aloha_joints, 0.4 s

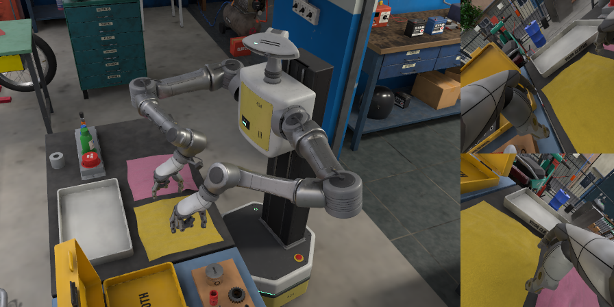R joints 87 25 -73 104 -127 99 -76, 534 61 67, -1 0 -100, 98 -19 0, 53, tips 11 4 134, 16 99 136, 6 47 80, -11 44 71. L joints 65 88 -71 137 55 -57 65, 560 290 121, 0 0 -100, -97 23 0, 54, tips 11 -3 134, 16 -98 136, 6 -47 81, -11 -43 72. Torso joints 613. Base. Camera 930 1114 1108, -42 -67 -61, -86 51 3
[1.142, 1.538, -1.239, 2.394, 0.960, -0.993, 1.131, 0.52, 0.011, -0.003, 0.134, 0.016, -0.098, 0.136, 0.006, -0.047, 0.081, -0.011, -0.043, 0.072, 1.510, 0.444, -1.279, 1.824, -2.212, 1.734, -1.334, 0.51, 0.011, 0.004, 0.134, 0.016, 0.099, 0.136, 0.006, 0.047, 0.080, -0.011, 0.044, 0.071, 0.613, 0.000, 0.000, 0.000]

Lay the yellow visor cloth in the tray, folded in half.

[1.016, 1.385, -1.317, 2.381, 0.670, -1.024, 1.282, 0.51, 0.011, -0.003, 0.134, 0.016, -0.098, 0.136, 0.007, -0.047, 0.080, -0.011, -0.043, 0.072, 1.478, 0.438, -1.308, 1.831, -2.247, 1.705, -1.321, 0.51, 0.011, 0.004, 0.134, 0.016, 0.099, 0.135, 0.006, 0.047, 0.080, -0.010, 0.044, 0.071, 0.612, 0.000, 0.000, 0.000]
